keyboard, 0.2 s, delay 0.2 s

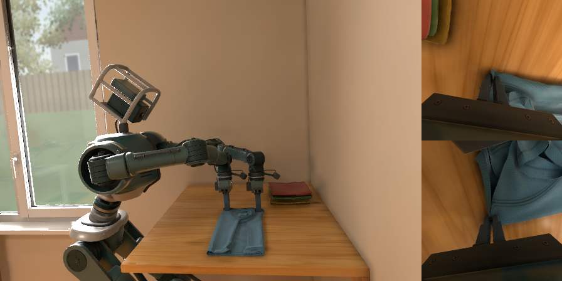R 45 435 1316, 2 99 -13, -15 -13 -98, 7. L 173 435 1275, -1 99 -14, -14 -13 -98, 8. Base. Camera 451, -1 11 99, 100 6 0

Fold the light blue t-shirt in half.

R> d1 r5 s1 L> r6 s1 x1
